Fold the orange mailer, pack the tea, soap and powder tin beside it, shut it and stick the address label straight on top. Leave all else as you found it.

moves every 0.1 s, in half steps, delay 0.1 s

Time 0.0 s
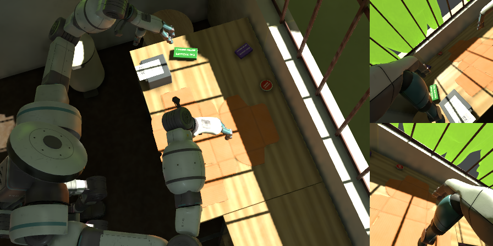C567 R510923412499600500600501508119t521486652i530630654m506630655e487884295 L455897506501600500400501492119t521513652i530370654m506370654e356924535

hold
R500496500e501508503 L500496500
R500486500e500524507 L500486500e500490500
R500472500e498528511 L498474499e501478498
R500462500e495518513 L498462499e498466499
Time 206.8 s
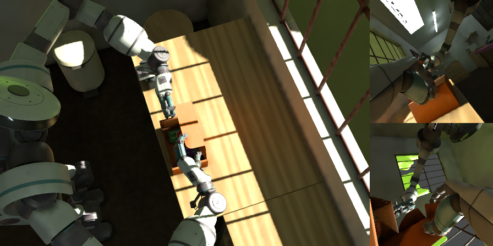C567 R492919401506531595433431527058t523522653i530600655m505600655e456882253 L467947447520564426484577562000t520453652i531440654m505431656e366886548

R511496446t499486500i500509500m501509500
R515496430t499497500i500498500m500499500e476476470
R522494431501500503500t500498500i500499500m500498500e478478473
R528492444499500509500t500497500i500501500m500500499e485482482
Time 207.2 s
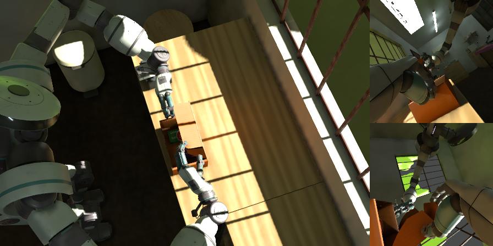C567 R493918390506531595433431527074t522512653i530606655m506607655e451879248 L467947447520564426484577562000t520453652i531440654m505431656e366886548

R539492477497502526500t500493500i500507500m500506499e505496503
R551486509494502543500e523502520 L501516498
R557486529493502552500m500504500e534508534
R561484534493504552500e536508537
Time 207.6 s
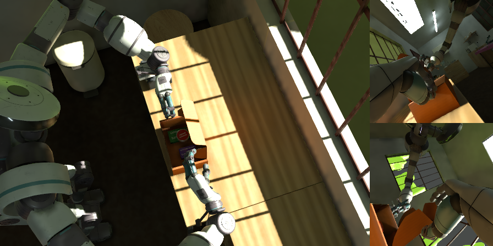C567 R501916384501534594447421530080t522508653i530608655m506608654e452877247 L467947447520564426484577562000t520453652i531440654m505431655e366886548

R548490540495504544500e533508535
R532492549496504530500
R511496560497502517500
R496500570
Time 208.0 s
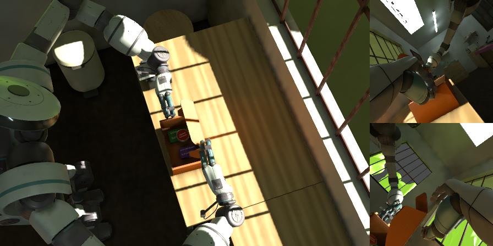C567 R510913392492537593474410534083t522507653i530609655m506610654e459878255 L467947447520564426484577562000t520453652i531440654m505431656e366886548

R487502574
R486502571
R491502548
R498502520
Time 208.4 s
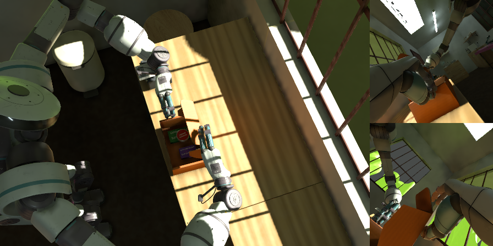C567 R508913407491537592477409534083t522507653i530609655m506610654e464882262 L467947447520564426484577562000t520453652i531440654m505431656e366886548

hold
hold
hold
hold
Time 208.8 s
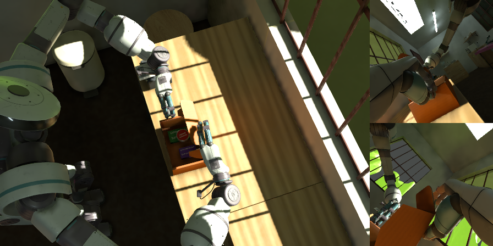C567 R507913410491537592477409534083t521507653i530609655m506610654e464883263 L467947447520564426484577562000t520453652i531440654m505431656e366886548

hold
R504504500
Re503496502
hold
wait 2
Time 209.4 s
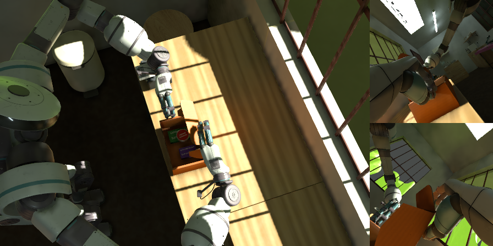C567 R507913410491537592477409534083t522507653i530609655m506610654e465882264 L467947447520564426484577562000t520453652i531440654m505431656e366886548

R493504496503492488500t500503500i500497500m500497500
R485506494503484474500t500504500i500498500m500499500
R481508493503480467500t500508500i500496500m500498500
R481508493503480467500t500509500i500495500m500497500
